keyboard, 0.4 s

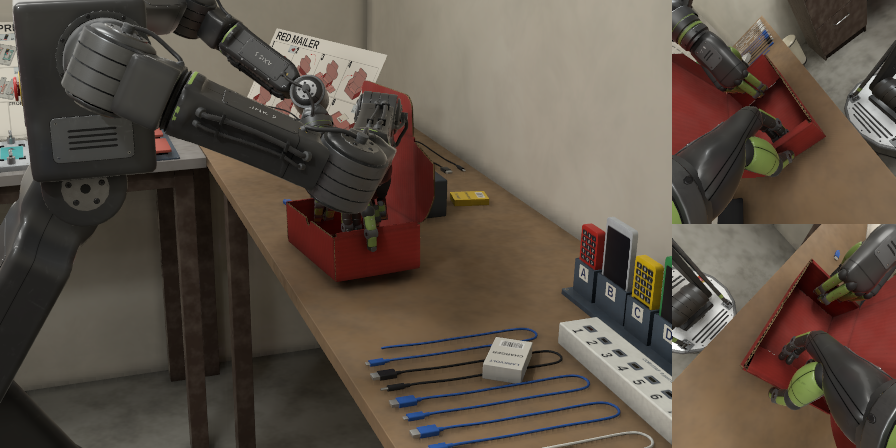R 42 610 1540, 14 91 -39, -31 41 86, 46, tips 15 16 125, 23 77 125, 6 77 125, -10 41 63, -21 40 57. L -33 628 1731, -1 100 0, -33 0 94, 3, tips 16 -37 123, 24 -56 123, 6 -55 121, -10 -43 56, -22 -42 51. Base. Camera 1471, 0 35 94, 100 1 0

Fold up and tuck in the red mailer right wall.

R> d1 r6 k8 l3 x3 thumb 0 1 -1 middle 0 1 0 L> w1 x3 thumb 0 -1 -1
